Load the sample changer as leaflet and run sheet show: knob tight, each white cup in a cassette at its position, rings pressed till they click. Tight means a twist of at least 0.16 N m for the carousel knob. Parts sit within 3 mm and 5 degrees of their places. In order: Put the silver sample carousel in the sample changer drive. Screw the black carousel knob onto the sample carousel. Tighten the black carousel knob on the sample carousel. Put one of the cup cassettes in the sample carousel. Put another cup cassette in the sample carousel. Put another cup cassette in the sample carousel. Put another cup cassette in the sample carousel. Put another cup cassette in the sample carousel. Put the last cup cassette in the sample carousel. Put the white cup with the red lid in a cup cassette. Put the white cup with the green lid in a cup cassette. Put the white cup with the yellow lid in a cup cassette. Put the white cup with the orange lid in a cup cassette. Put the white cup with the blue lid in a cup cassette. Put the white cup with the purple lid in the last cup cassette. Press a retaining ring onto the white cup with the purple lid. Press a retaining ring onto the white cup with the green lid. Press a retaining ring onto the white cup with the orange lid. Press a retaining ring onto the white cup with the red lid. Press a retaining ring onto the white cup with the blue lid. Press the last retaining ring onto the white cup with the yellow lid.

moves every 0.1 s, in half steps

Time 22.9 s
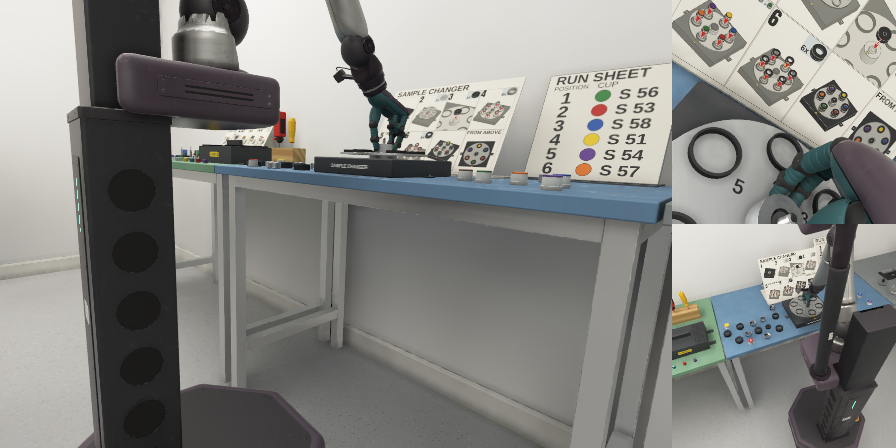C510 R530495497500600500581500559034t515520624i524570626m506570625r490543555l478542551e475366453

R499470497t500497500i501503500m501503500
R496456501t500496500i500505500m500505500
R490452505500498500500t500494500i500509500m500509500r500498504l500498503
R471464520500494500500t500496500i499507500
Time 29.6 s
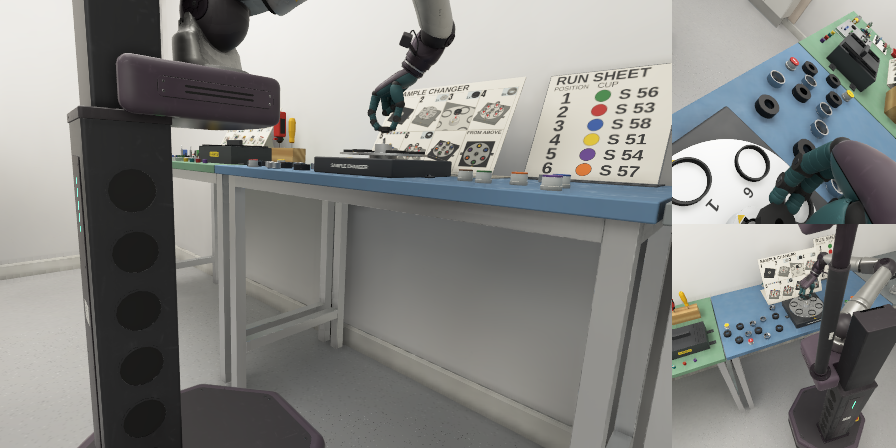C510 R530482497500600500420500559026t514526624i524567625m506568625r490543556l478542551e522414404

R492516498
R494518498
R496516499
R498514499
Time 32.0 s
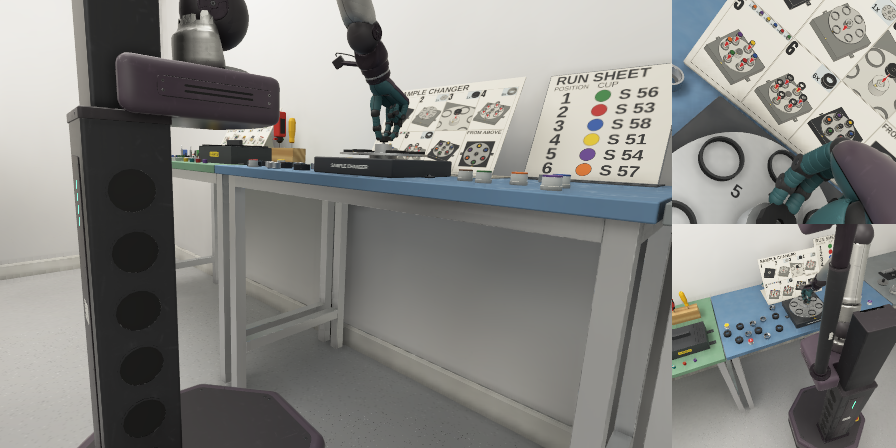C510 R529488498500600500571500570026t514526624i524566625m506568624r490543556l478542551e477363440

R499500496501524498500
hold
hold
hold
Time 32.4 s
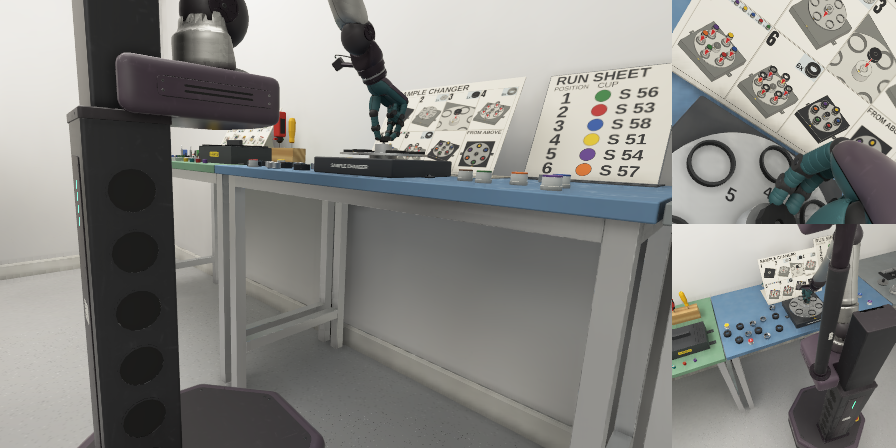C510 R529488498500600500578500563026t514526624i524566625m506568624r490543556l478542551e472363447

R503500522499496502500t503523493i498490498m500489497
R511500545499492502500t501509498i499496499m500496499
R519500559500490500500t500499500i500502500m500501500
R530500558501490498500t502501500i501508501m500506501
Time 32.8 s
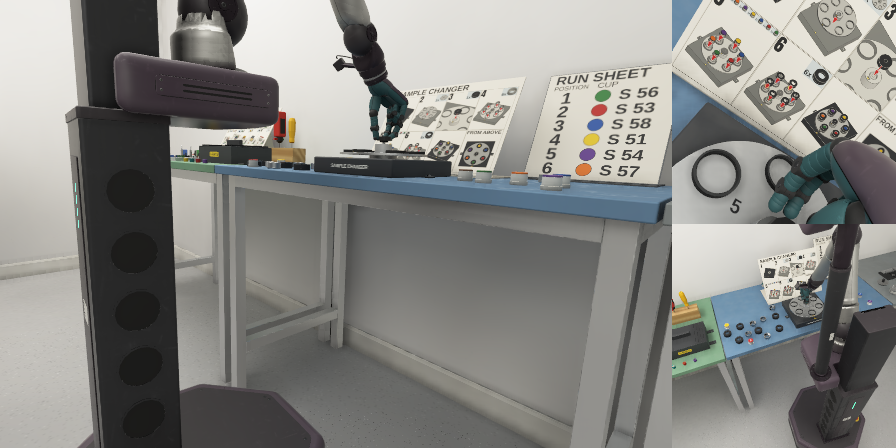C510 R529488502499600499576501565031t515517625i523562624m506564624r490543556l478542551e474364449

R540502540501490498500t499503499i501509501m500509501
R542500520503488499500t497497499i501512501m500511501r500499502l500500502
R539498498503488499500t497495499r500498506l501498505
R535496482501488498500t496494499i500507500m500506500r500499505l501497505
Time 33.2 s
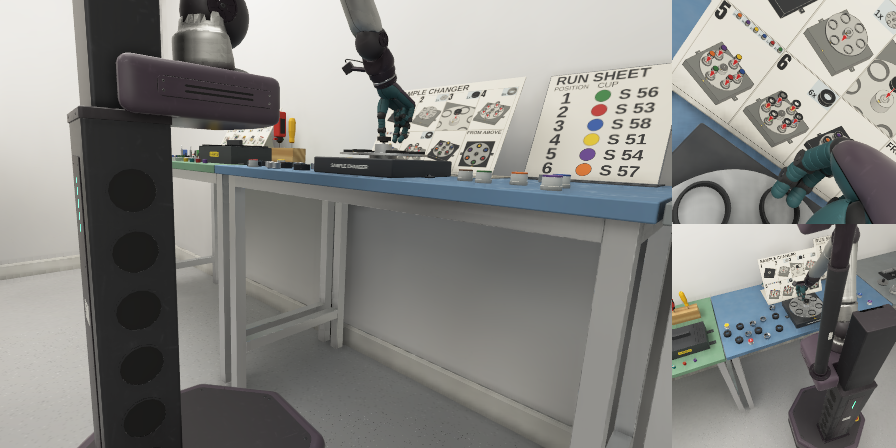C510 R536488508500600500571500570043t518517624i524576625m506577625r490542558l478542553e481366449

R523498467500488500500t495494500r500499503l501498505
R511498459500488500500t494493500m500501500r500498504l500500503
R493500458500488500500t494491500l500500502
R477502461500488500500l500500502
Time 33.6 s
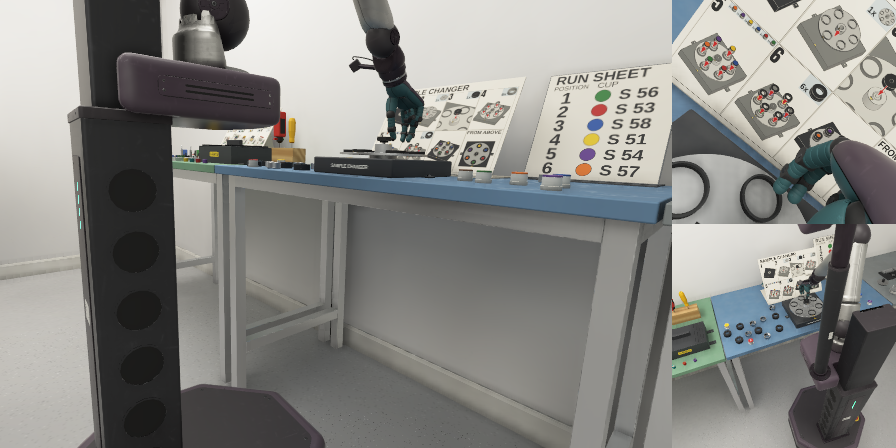C510 R540488503500600500567500575043t513520623i524579625m506579625r490539564l478540558e486367439

R462502475500488500500t499488501r500500502
R455502490499490502500t502489501
R455500509499490502500t504492501r500501501
R461500523500490500500t506497501r500501501
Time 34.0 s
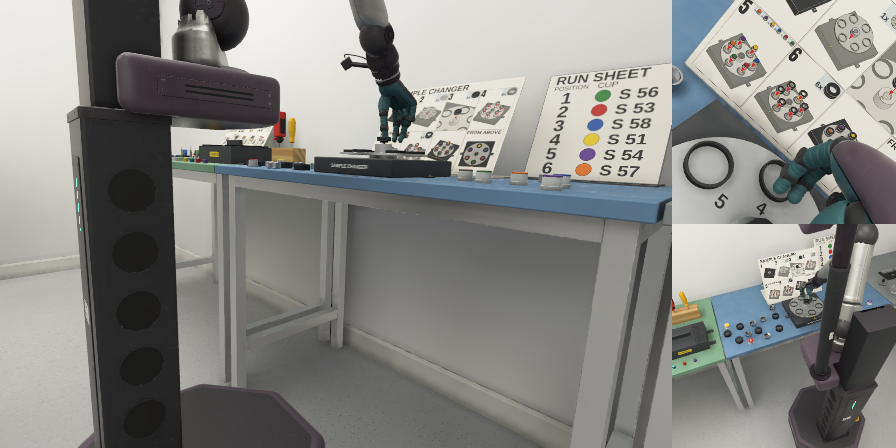C510 R533488500500600499562501579056t509508624i524579625m506579625r490539565l478540559e485367434

R472500535502488501500t507501501
R487500540502488501500t506505501
R507498538500490500500t505507500
R521498532500490500500t504510500
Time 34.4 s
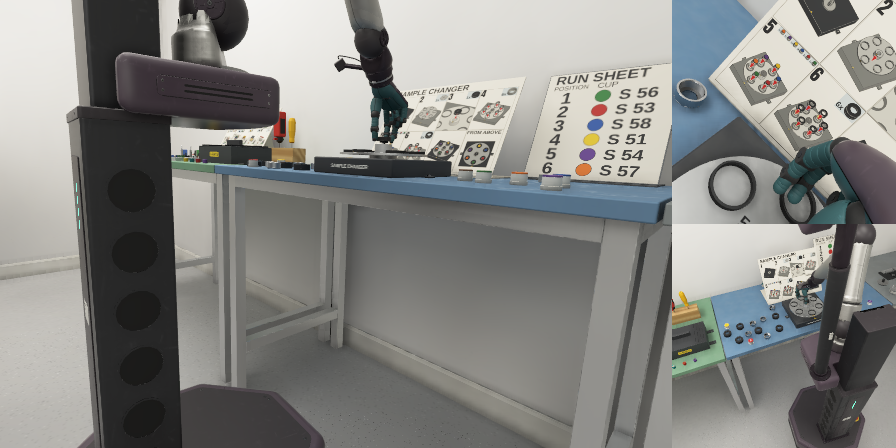C510 R530488507500600500556500583059t517505625i524579625m506579625r490540566l478540559e487368436

R532498519500490500500t501511500
R539498504502490501500t498511500
R536498486503488499500t496509500
R530498472501488498500t493505500
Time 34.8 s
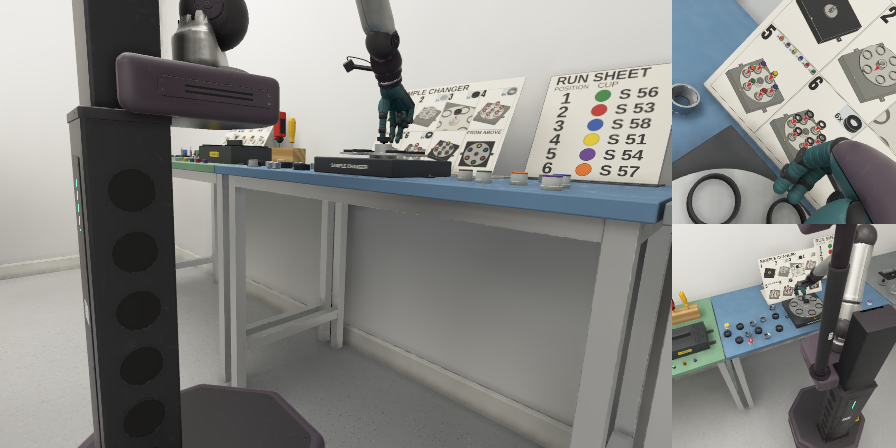C510 R535488509500600500551500586045t520518624i524579625m506579625r490540566l478540559e493371433

R513500460500488500500t494501500e519514447
R499500458500490500500t495497500e510510449
R481502460500490500500t496493500e503506453
R468502469500488500500t498490500e498502460
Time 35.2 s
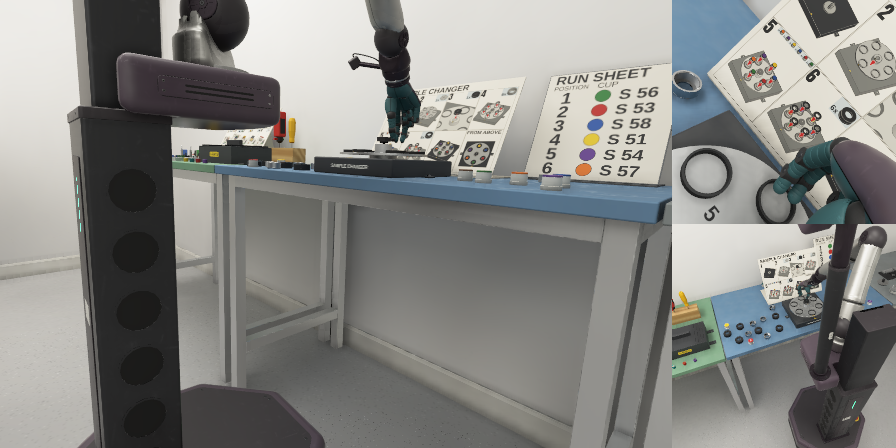C510 R537488503501600500545500589038t512525623i524579625m506579625r490540566l478540559e496373424

R455502483499488502500t501487501e495498475
R450502499499488502500t505487501
R452502518499490502500t508490501
R465502531500490500500t512497501
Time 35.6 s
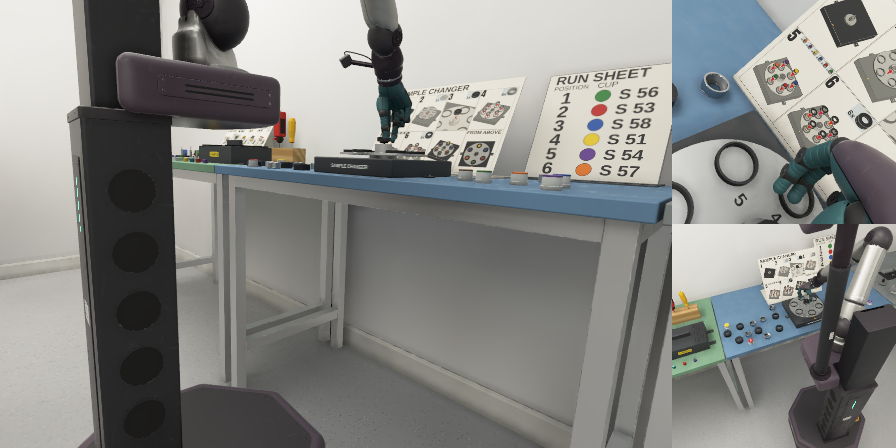C510 R530488502500600500538500592056t508507623i524579625m506579625r490540566l478540559e495373421

R483500541500490500500t511503501
R499500542500490500500t509507501
R516498535500490500500t505510501
R528498524500490500500t501511500
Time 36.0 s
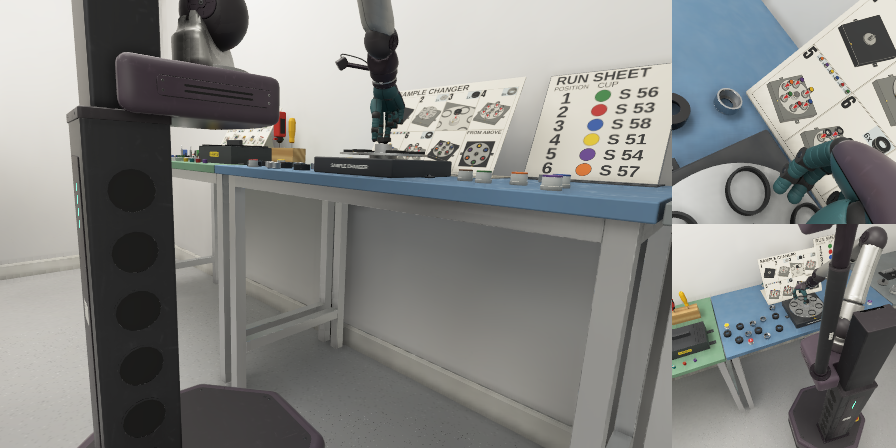C510 R529489509500600499532501595055t522508625i524579625m506579625r490540566l478540559e497374425

R534498507502490501500t497509500
R535500490502488501500t496506500
R529500474502488501500t494503500
R520500462501488498500t492499500
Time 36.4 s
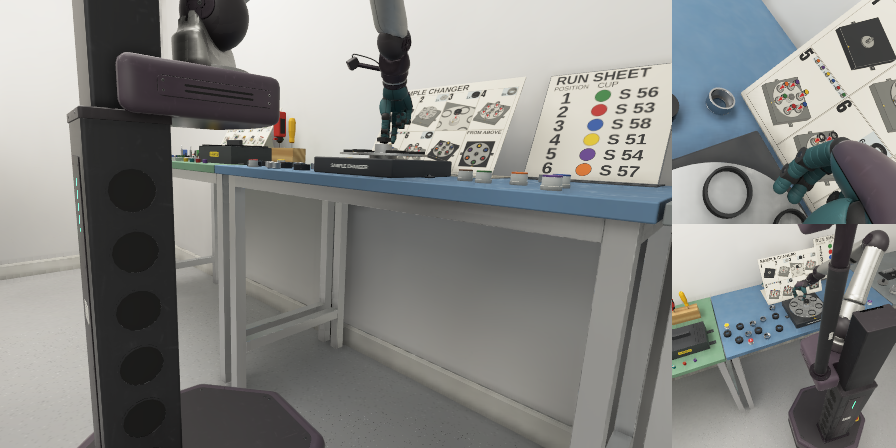C510 R534489509500600500526500597042t522521624i524579625m506579625r490540566l478540559e503379421

R508502450500490500500t491495500
R494502441500490500500t493491500
R470504444500488500500t496488500
R450506454500488500500t500488501
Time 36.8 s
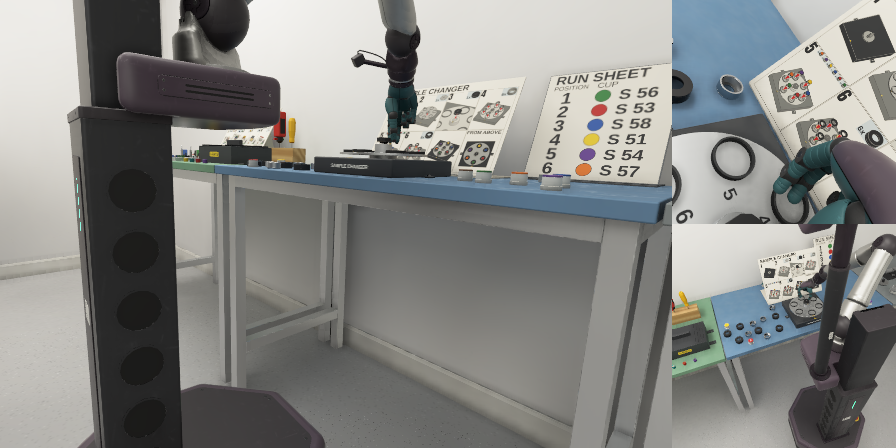C510 R535489501500600500520500598046t511518624i524579625m506579625r490540566l478540559e503382410

R456504473t502494500
Rt503500500
Rt503502500
hold
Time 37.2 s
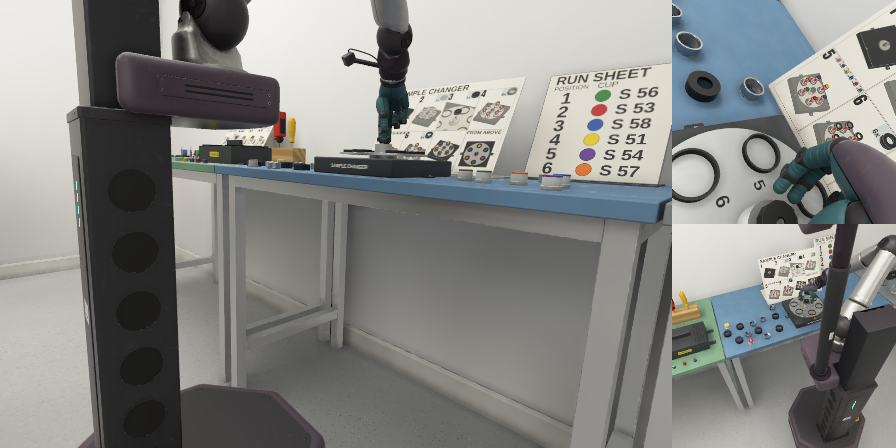C510 R529490497500600500516500599050t514513624i524579625m506579625r490540566l478540559e501381407

hold
R485496520500494500500
R474494542500490500500
R472494554500486500500
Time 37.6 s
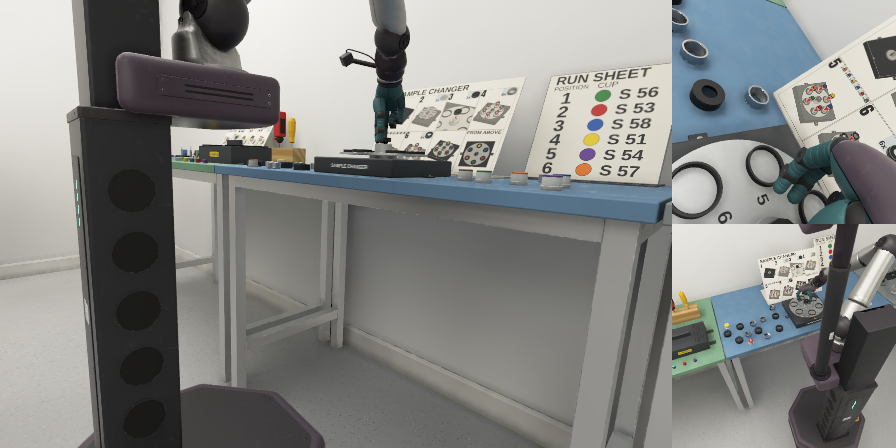C510 R527489502500600500513500599051t515512624i524579625m506579625r490540566l478540559e502381409

R482496549500486500500t500501500
R497498543500486500500t500505500
R511498539500486500500t499507500
R522498528500484500500t497508500
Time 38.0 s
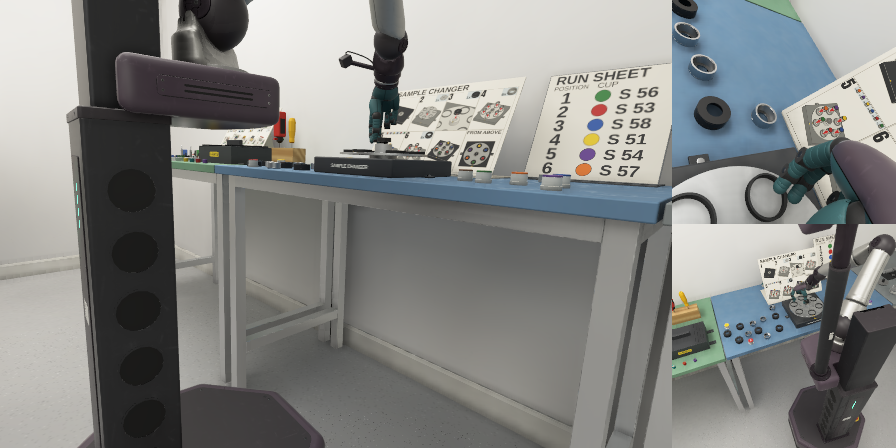C510 R526489509500600499504501600050t519513624i524579625m506579625r490540566l478540559e506383415

R532498517503484499500t495507500
R536498499503484499500t494504499
R535500484501484498500t494501499
R524500472500484500500t496498500
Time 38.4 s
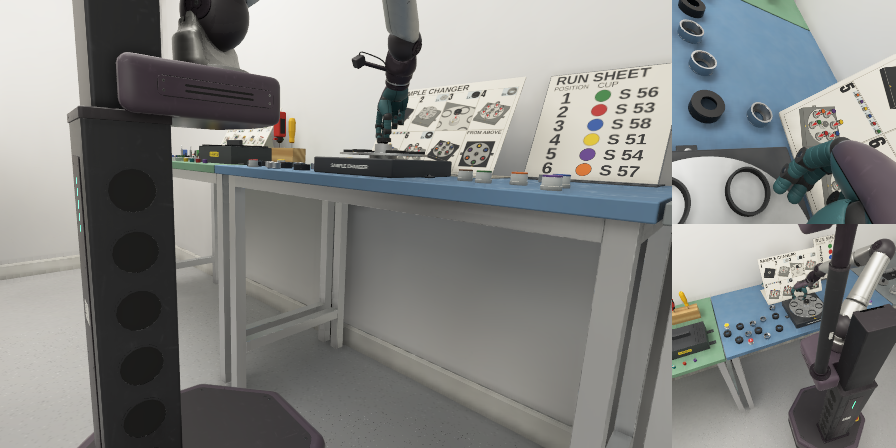C510 R532489510500600500494500600042t514522623i524579625m506579625r490540566l478540559e511389413

R512500464500486500500t498496500
R496500459500486500500t499493501
R482500458500486500500t501491501
R468500469500484500500t503490501
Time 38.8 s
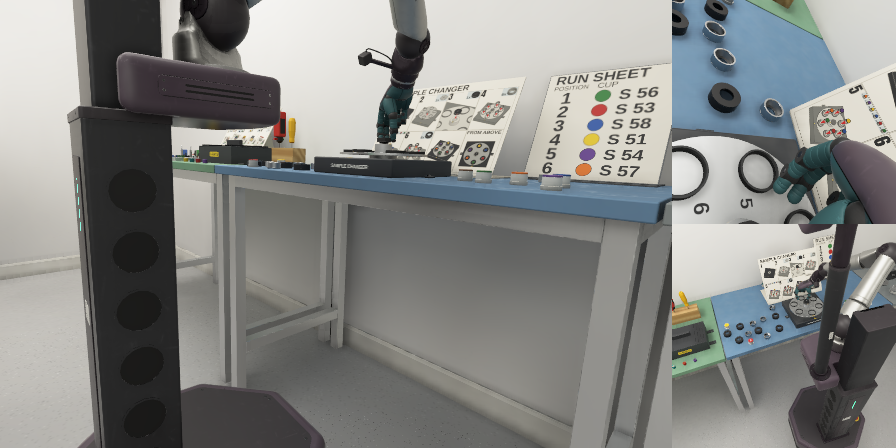C510 R532489503501600500486500599046t507518624i524579625m506579625r490540566l478540559e511392406

R457500478499484502500t507491501
R451500495499486502500t510495501
R453500508499486502500t511500501
R461500523500486500500t509505501
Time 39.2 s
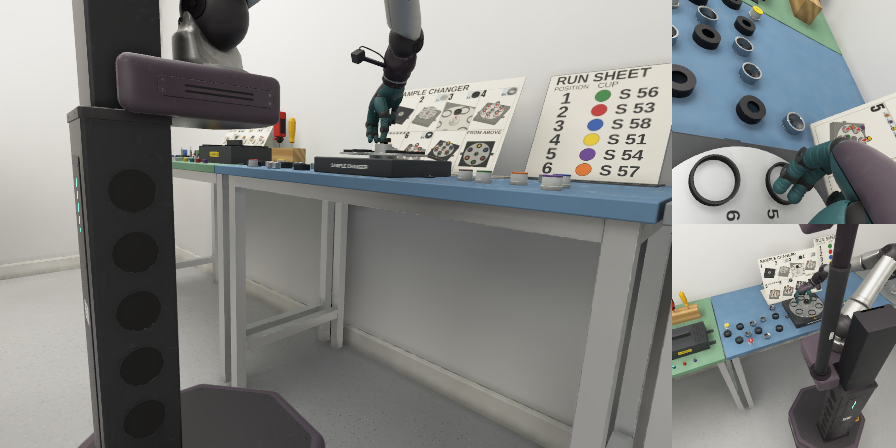C510 R525489502500600500476500597058t516505624i524579625m506579625r490540566l478540559e511393404

R473500533500484500500t506508500
R488500538500486500500t503510500
R502500539502486501500t500510500
R518498529502486501500t497509500
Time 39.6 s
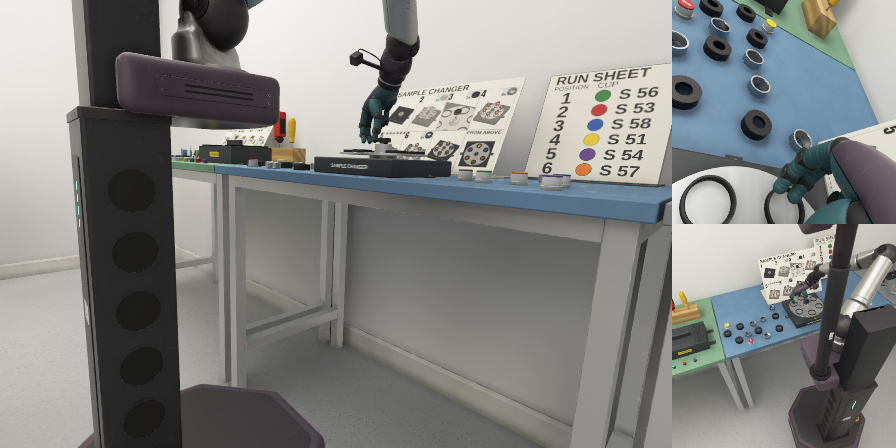C510 R523489508500600500468500595050t523514625i524579625m506579625r490540566l478540559e514395408

R528498517500484500500t495507500
R533498502500484500500t494503499
R533500488500484500500t492500500
R534500471501484498500t492496500
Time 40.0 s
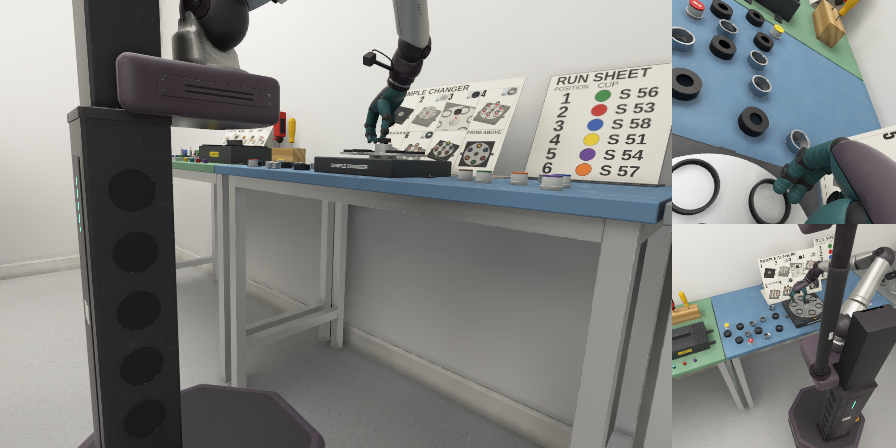C510 R528489509500600500459500591040t517524624i524579625m506579625r490540566l478540559e517400410

R534500458501486498500t493493500
R522500452500486500500t496490500
R505500453500486500500t499489501
R488500458500484500500t502495501
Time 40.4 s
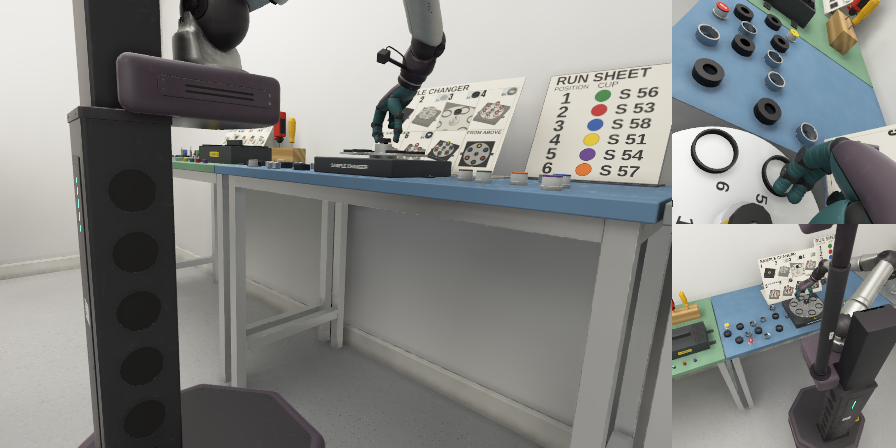C510 R532489501500600500451500587050t512514624i524579625m506579625r490540566l478540559e518403405

R479500462500486500500t503499500
R481500473500490500500t503501500
hold
hold
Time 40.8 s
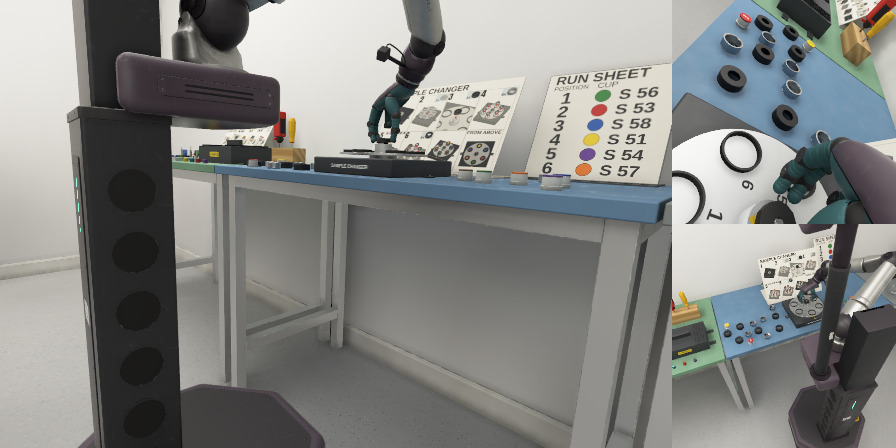C510 R529489497500600500446500584049t515514624i524579625m506579625r490540566l478540559e516403401

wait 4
R497500501
hold
hold
hold
Rt500506500i500494500m500494500
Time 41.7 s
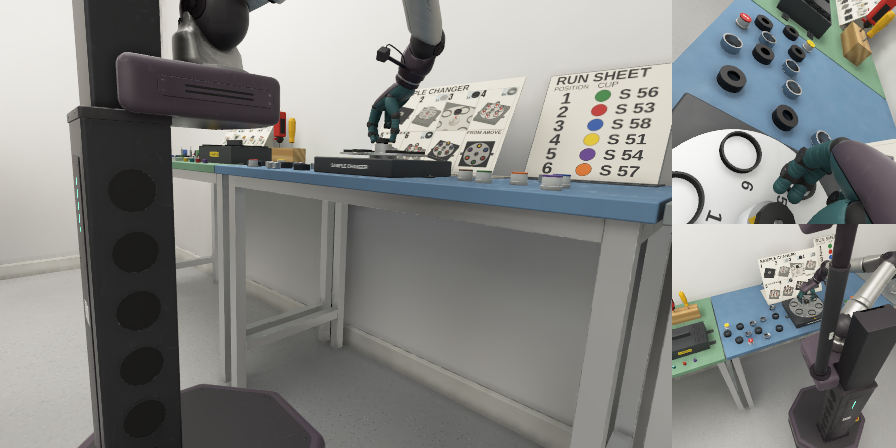C510 R529489498500600500446500584049t515514624i524578625m506579625r490540566l478540559e516403401

Rt500512500i500488500m500488500
Rt500512500m500488500
Rt500511500i500490500m500490500
Rt500497500i500496500m500495500
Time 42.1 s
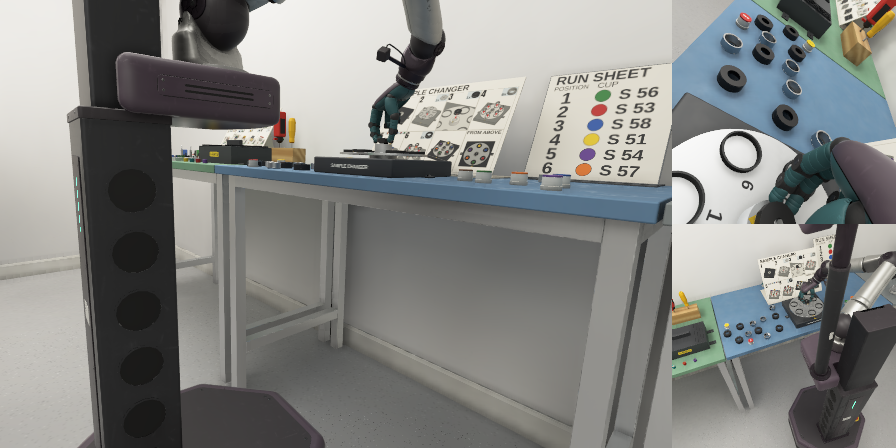C510 R529489497500600500446500584029t515522625i524567626m506567626r490540566l478540559e516403401

Rt501504499i500498500m500498499
Rt502517496i499494498m500494497r500500498l501500498
Rt503529491i498489496m500490495r500500497
R498498499500504500500t503531490i498488496m499488495l501500497
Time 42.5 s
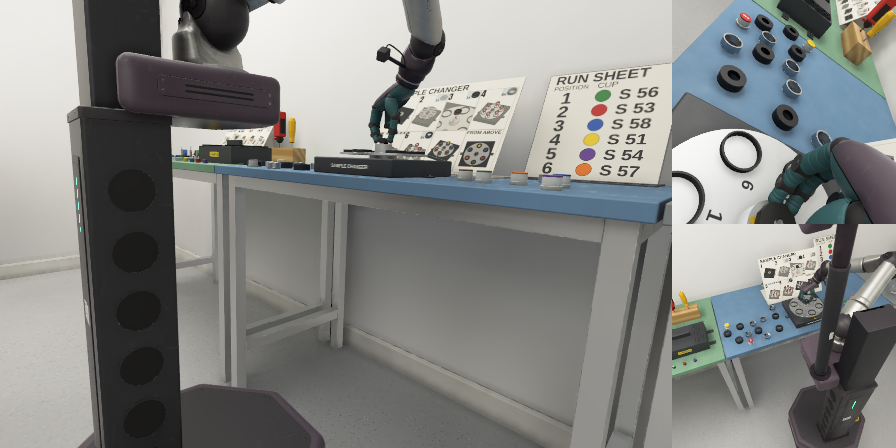C510 R529489497500600500446500584027t515524624i524566625m506566625r490540564l479540558e516403401

R498498499500522500500t503531490i498486496m499486495r500500497
R498498499500544500500t502530490r500500497l500500498
R498498499500562500500l500500498
R498498499500568500500t501523493i498490497m500490496r500500497l500500498
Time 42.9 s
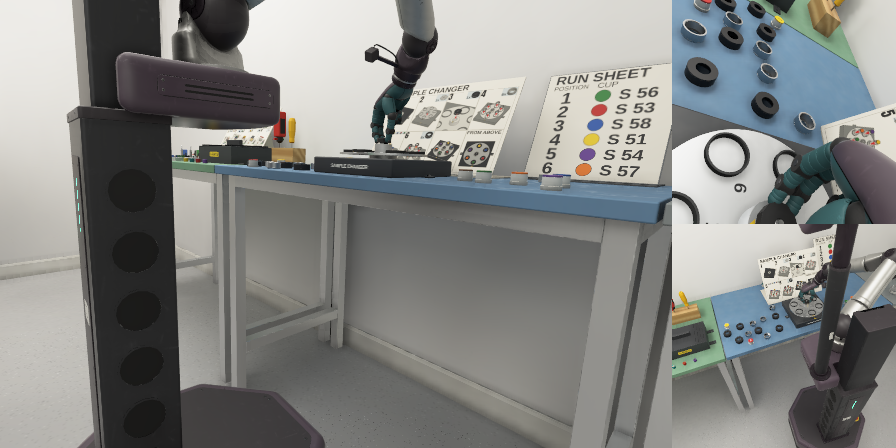C510 R529489497500600499471500596026t514524624i524565625m506566625r490540561l479540555e513398400

R498498499501568498500t502519495i499492498m500491497l500501498
R498498499501568498500r500501497l500501498
R498498499500568500500t502518495i499493498l500501498
R498500499500568500500m500491497r500501498l500501498
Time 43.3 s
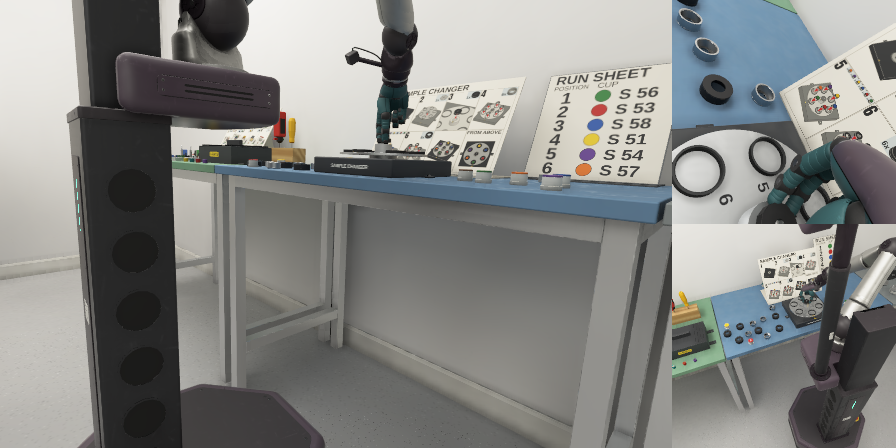C510 R529489497499600500512500599027t513524624i524565625m506567625r490541558l478541552e504384405

R498500499500568500500t504518496r500501498
R498500499499568497500t506520495i498492498m500489496l500501499
R499500497498566499500t508524493i498491497m499487495r500501499
R499498497499564497500t509526492i498490497m499486494r499502499
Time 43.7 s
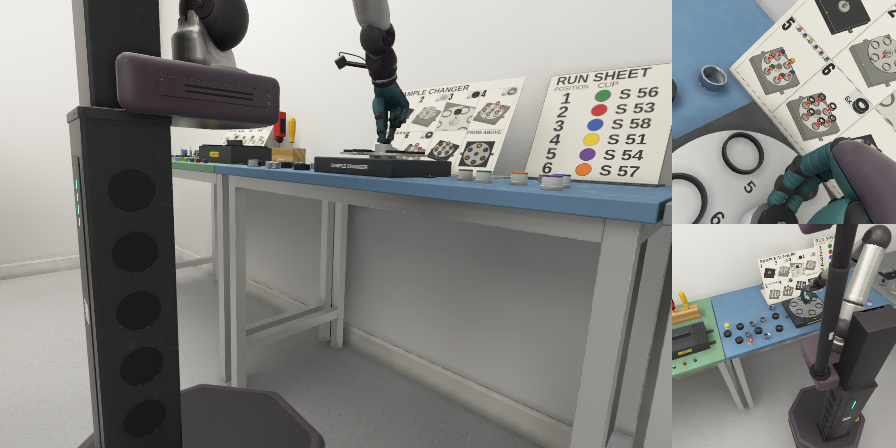C510 R529490498499600500550501586026t510524624i524564625m507567625r490542556l478542551e492370422

R501498496501546498500t510526492
R501496496501526498500t511526492
Rt512526492m499485494
hold
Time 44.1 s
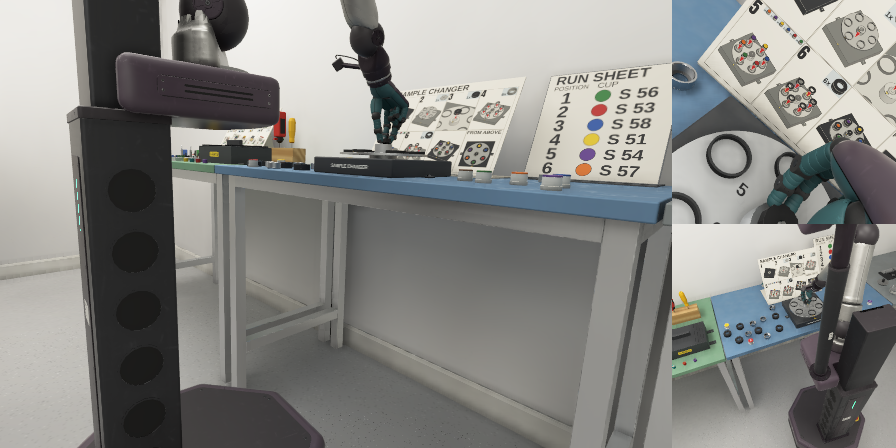C510 R529489498500600500563500578025t510525624i524564625m507567625r489543556l478542551e484366433

Rt512525492
Rt511521494i498492497m498488495
Rt504509498i499497499m499495498
R499496496t499499500i500501500m500501500
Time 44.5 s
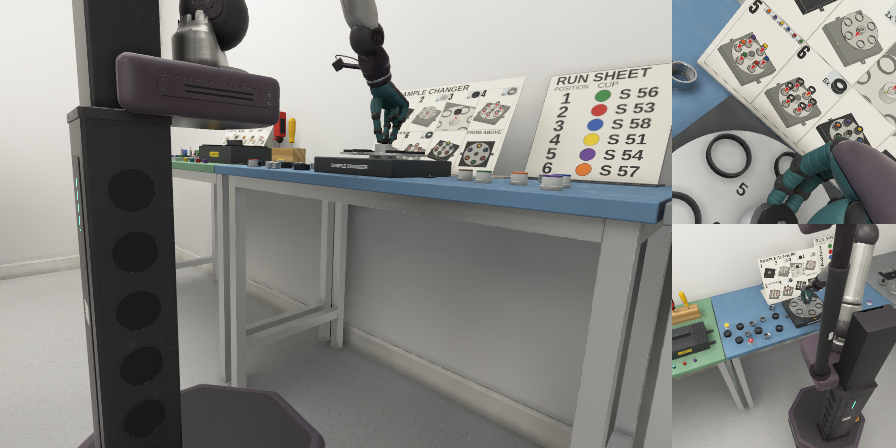C510 R529489498500600500563500578027t511524624i524564625m507568625r489543556l478542551e484366434

Rt499497500i500503500m501502500
Rt500495500i500504500m501504500
Rt502491500i500511500m500508500r500499504l501498502
Rt503494500i499511500l500499503
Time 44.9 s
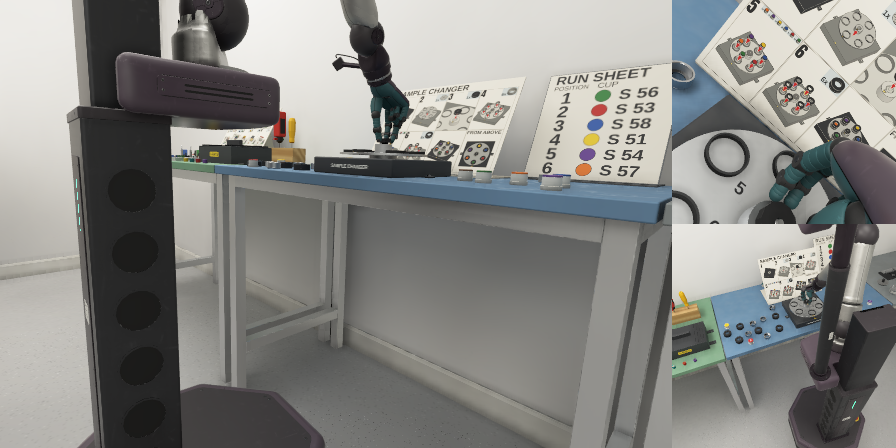C510 R529489497500600500564500577041t511518624i525573625m508575626r490542558l478541552e483365434

Rt503497501m499504500r500498507l501498505
R498498499t503499500m499502499r500500504l500499503
Rt502495500i500505500m499506499r500501503l500500502
R498494499m500506500r500500502l500500502
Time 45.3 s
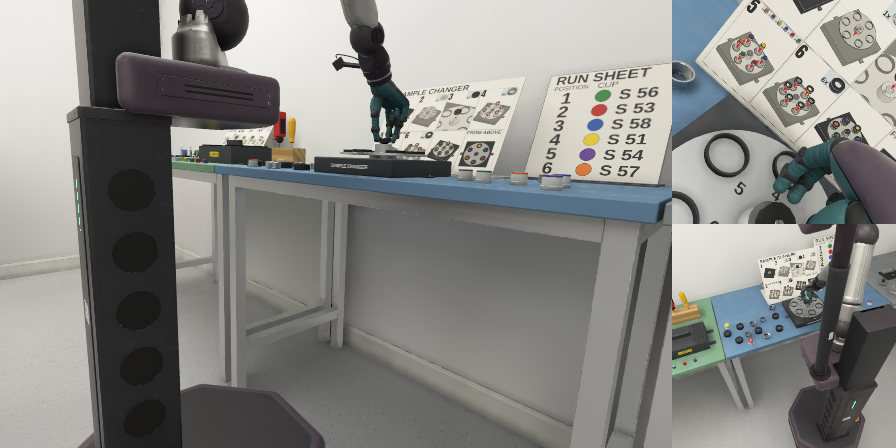C510 R529489497500600500564500577051t515514624i524580625m506580625r490542563l478540556e483365434

R498486499r500500502
R498474499
R498468508500498500500r500499501l501500501
R496466520500496500500r500499501l501500501
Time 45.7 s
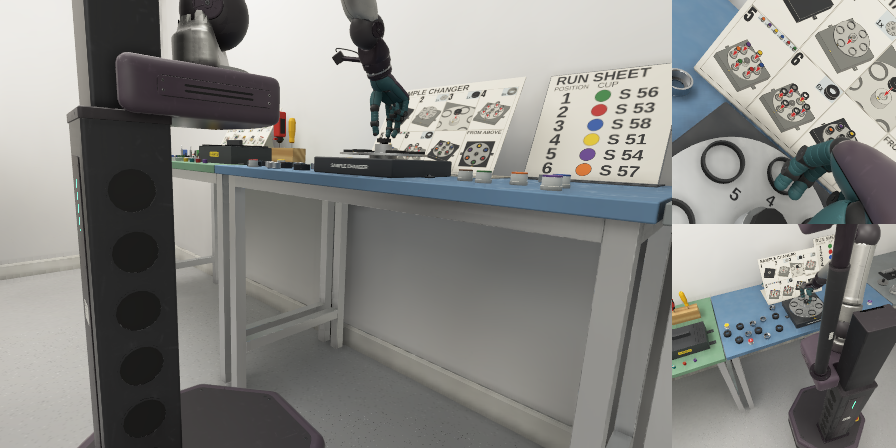C510 R529485498500600500563500578056t515511624i524582625m507583625r490541565l478540558e480364433

R487476546500486500500
R481486574500474500500r500499501l500499501
R474502601500460500500
R472512621500450500500
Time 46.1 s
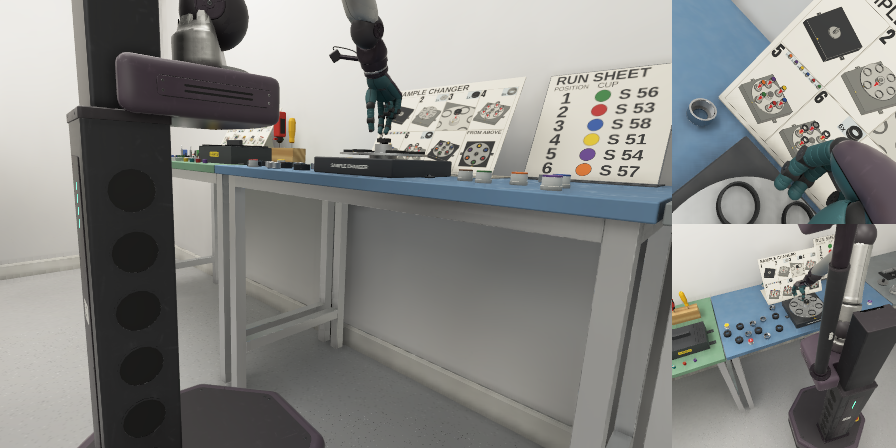C510 R525483512500600500549500587056t515511624i524582625m507583625r490540566l478539559e482365435

R468524633500444500500
R467530636502444501500
R465540634502444501500
R467546628502444501500
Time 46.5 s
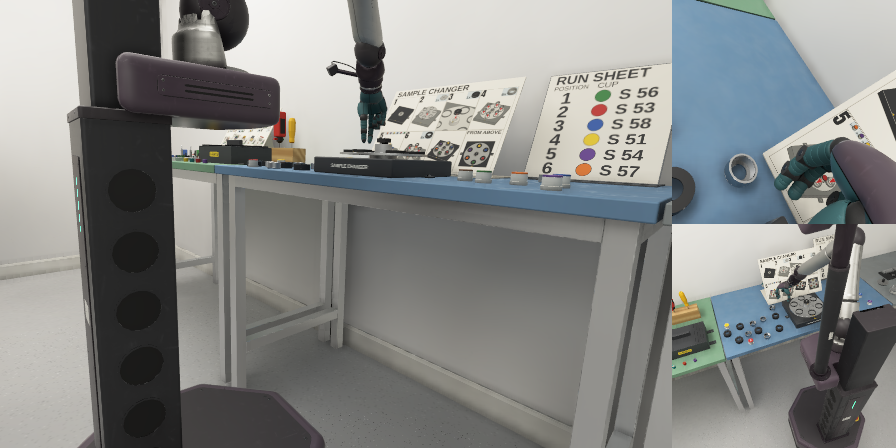C510 R519489536500600499516501599056t515511624i524582625m507583625r490540566l478539559e497376445

R473552611502450501500
R478556589502458501500
R485550560503472499500
R489542534503484499500
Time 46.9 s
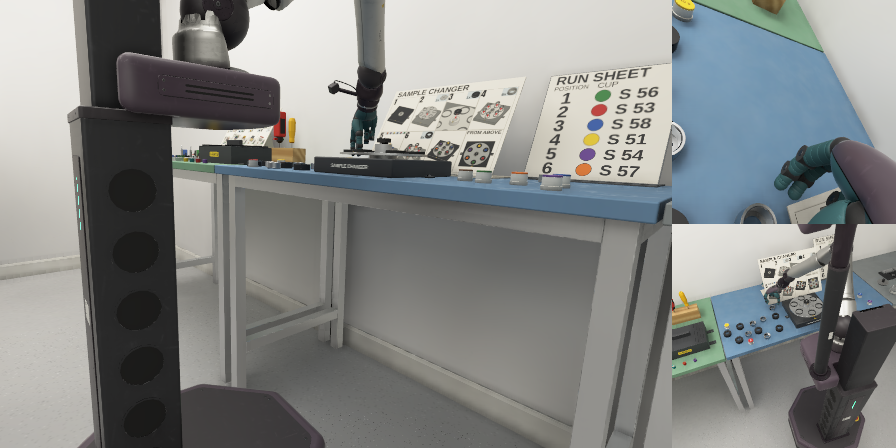C510 R516499552500600499492501600056t515511624i524582625m507583625r490540566l478539559e510392455

R496526513
R499512502500498500500
hold
hold
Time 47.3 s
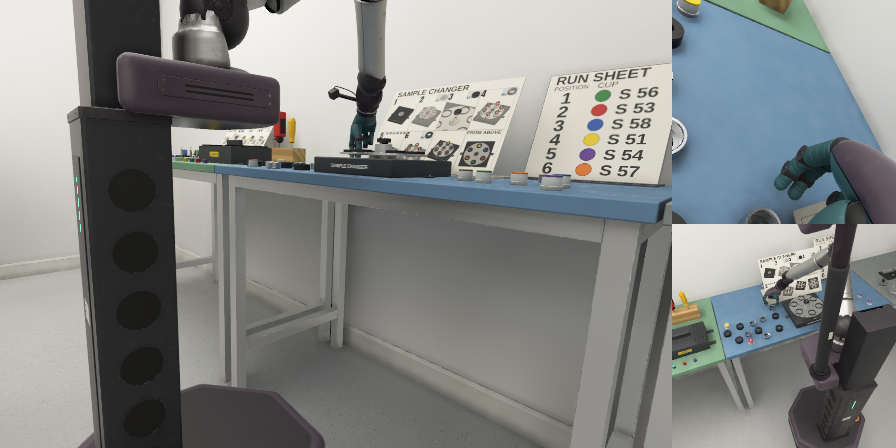C510 R515501553500600499490501600056t515511624i524582625m507583625r490540566l478539559e511395457

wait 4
R499498496
hold
hold
hold
R501508498
R503518499
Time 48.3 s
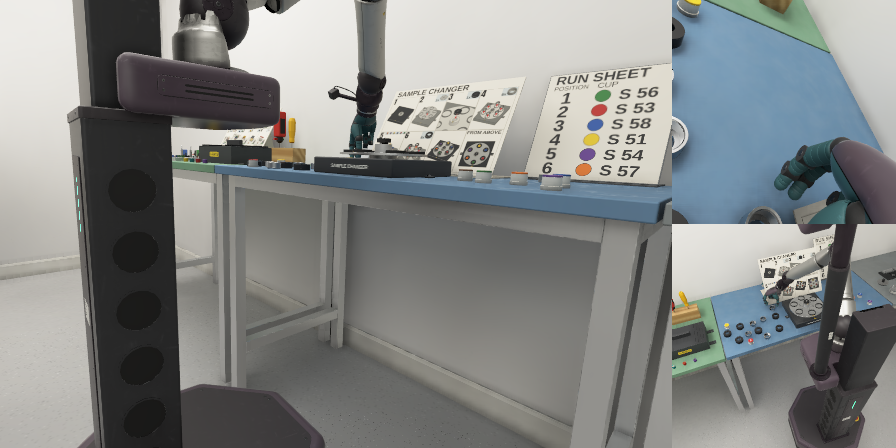C510 R516501553500600500491500600056t515511624i524582625m507583625r490540566l478539559e512395457

R503528499
R500528500
R498518499
R499508497
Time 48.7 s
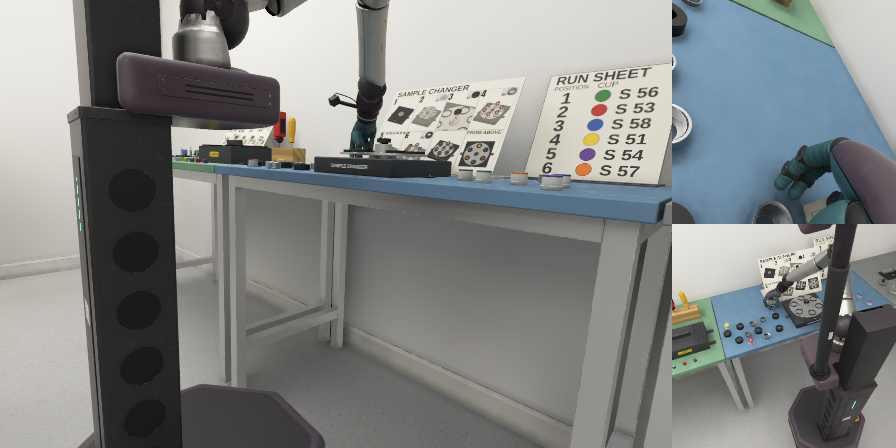C510 R516506553500600499490501600056t515511624i524582625m507583625r490540566l478539559e513398458

hold
hold
hold
R499500497t500506500i500494500m500494500
Rt500513500i500488500m500488500
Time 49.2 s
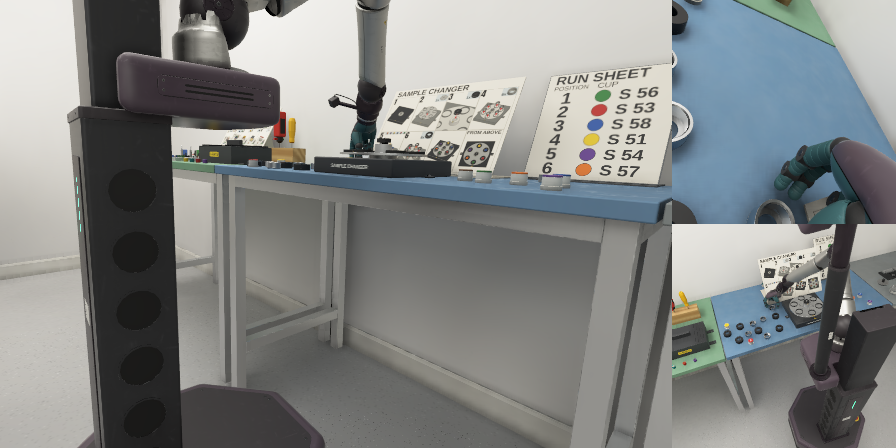C510 R516507553500600499490501600055t515512624i524581625m507582625r490540566l478539559e513398458

R499502497i500488500m500488500
Rt500511500i500488500m500488500
Rt500497500i500496500m500495500
R501496498t501503499i499499499m499497498
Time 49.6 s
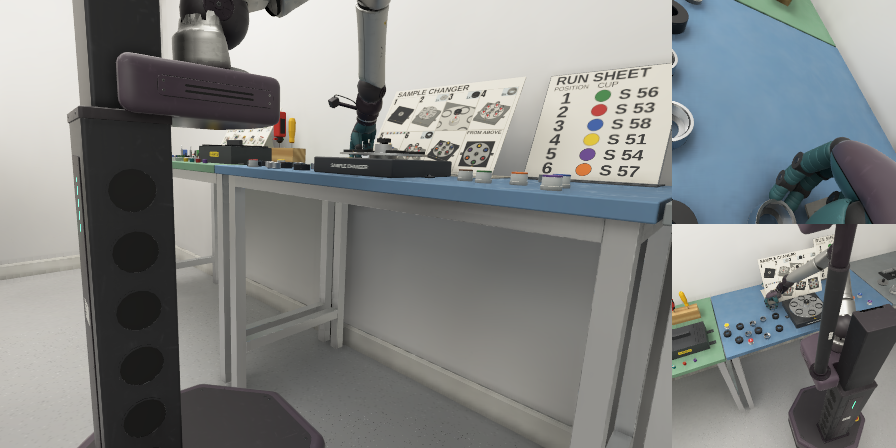C510 R516507553500600500490500600034t515520625i524569626m507570626r490540566l478539559e513398458

R501486498t502517496i498495498m499494497r500501498l501501498
R501470496t503529492i498490498m499490496r500500497
R507446483502508501500t502529491i499488497m500488496l501501497
R520430464502518501500t502528491i499485496m500485495r500500497
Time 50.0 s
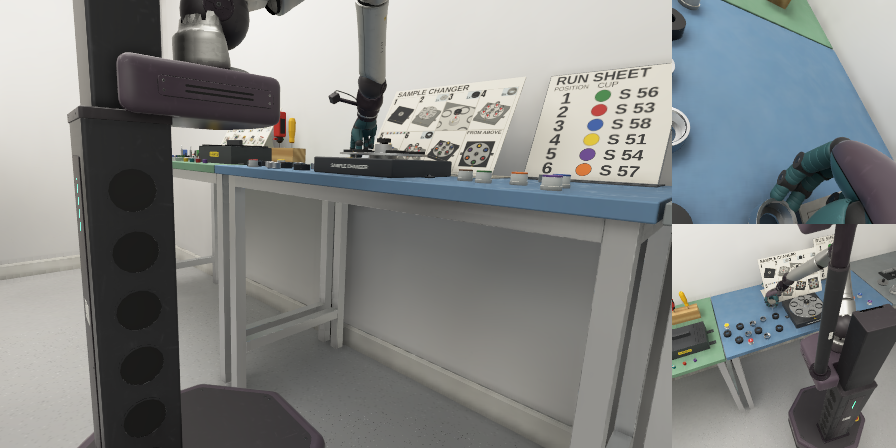C510 R516503552500600500491500600032t516524624i524570625m506571625r490540564l479540557e512396456

R539422437500532500500i498484496r500500497l500500498
R556426411500542500500i498485496l500500498
R568438392500548500500t502528491r500500497l500500498
R576450381500552500500
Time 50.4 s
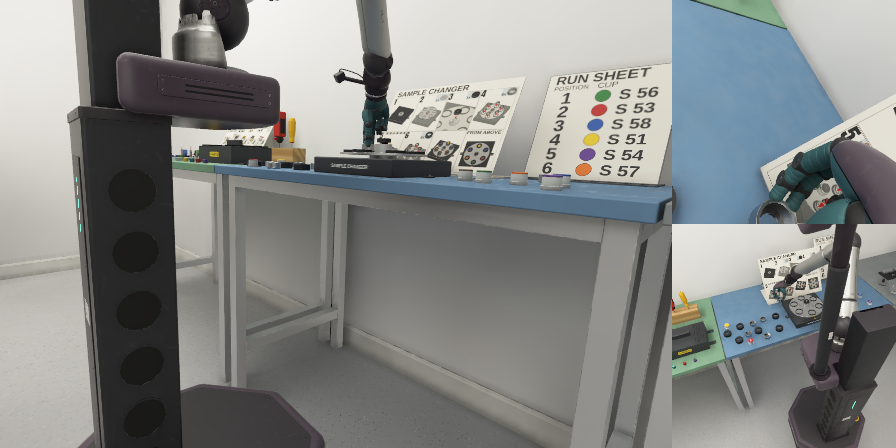C510 R525490539500600500514500599031t515523624i524569625m506570625r490540560l479540554e504382446

R576462380500552500500r500501497l500501498
R575472383498548499500
R565486397498540499500
R554498417498532499500t502527491r500501498l500501498
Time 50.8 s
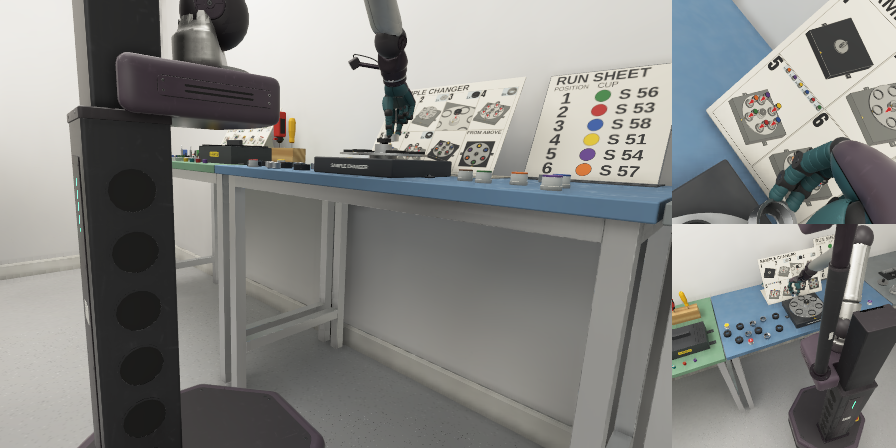C510 R539485519500600500543500590031t515523624i524569625m506570625r490541558l478541552e496373436

R534512446500520500500
R519518468
Rr500502499
R500506494
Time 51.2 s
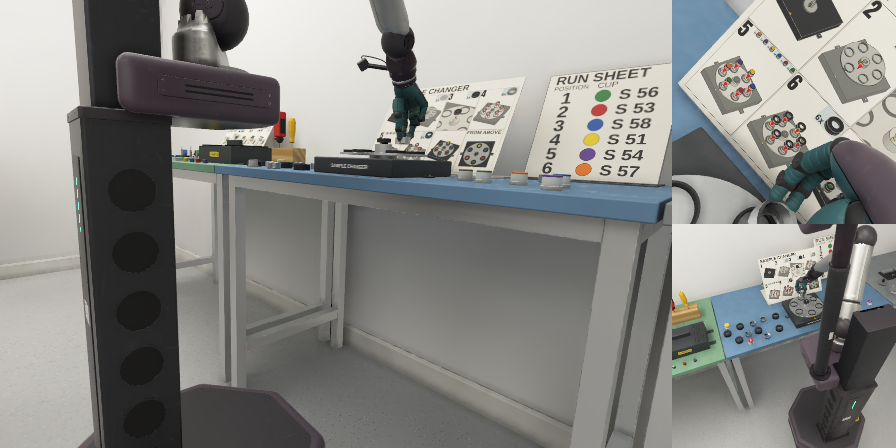C510 R544487511500600500551500586031t515523624i524569625m506570625r490542556l478542551e496374434

hold
hold
hold
R500510500
R500520500
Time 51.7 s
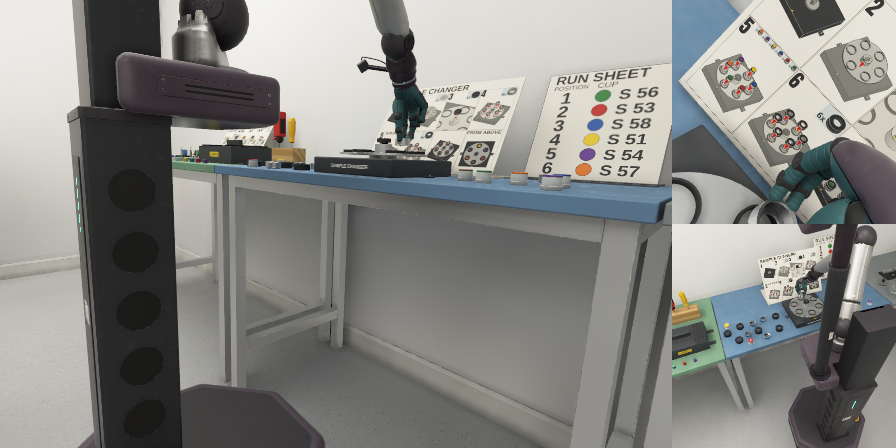C510 R543488511500600500551500586031t515523624i524569625m506570625r490543556l478542551e497374434

R500524500
R498520499
R499516497
R499514497
